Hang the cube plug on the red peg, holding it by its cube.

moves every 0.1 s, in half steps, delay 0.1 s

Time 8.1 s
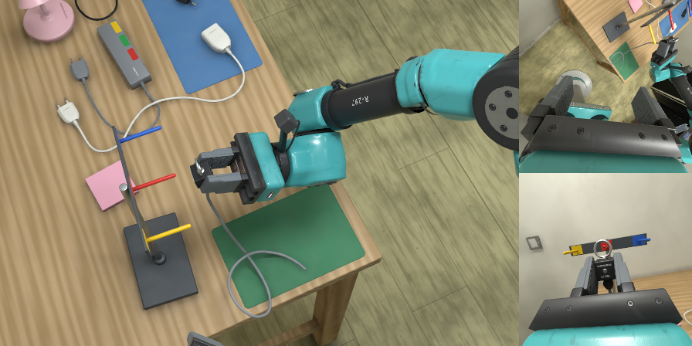C566 R469744357413460471468500595027 L473706278482590540539469587094

hold
hold
hold
hold
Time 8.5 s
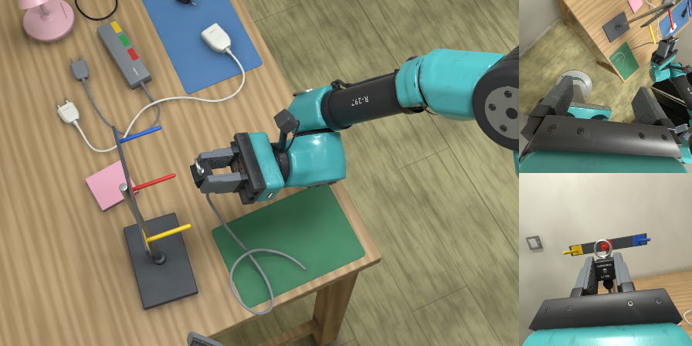C566 R469744357413460471468500595027 L473706278482590540539469587094

R489498495
R476498490499500502500
R471500487
R474502489
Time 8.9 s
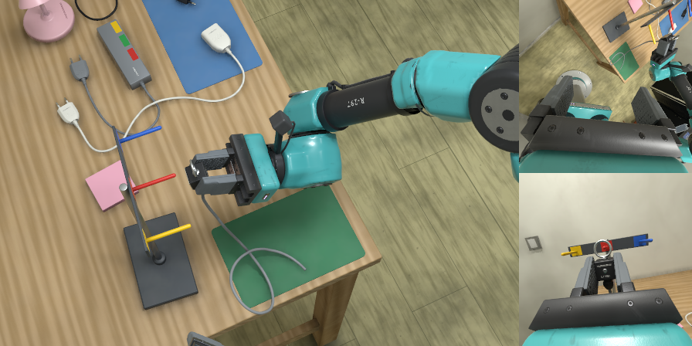C566 R466744356413460471468500595027 L473706278482590540539469587094

R475500492500502500500
R474502494
R475502492
R476502490
